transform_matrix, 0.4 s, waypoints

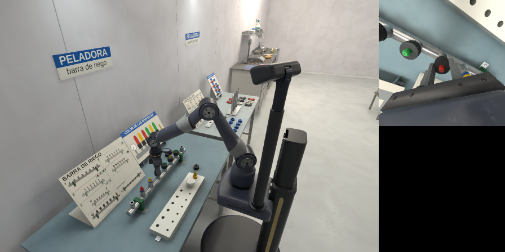R 515 212 113, 0 0 -100, -71 70 0, 35. Base. Camera -69 986 925, 38 -80 -47, -90 -43 -1
matrix: -0.702 -0.712 0.003 0.515 -0.712 0.702 0.005 0.212 -0.006 0.001 -1.000 0.113; gripper: 0.035
base: 0.000 0.000 0.000

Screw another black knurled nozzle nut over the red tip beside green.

matrix: -0.807 -0.591 0.004 0.515 -0.591 0.807 0.003 0.212 -0.005 0.001 -1.000 0.113; gripper: 0.050
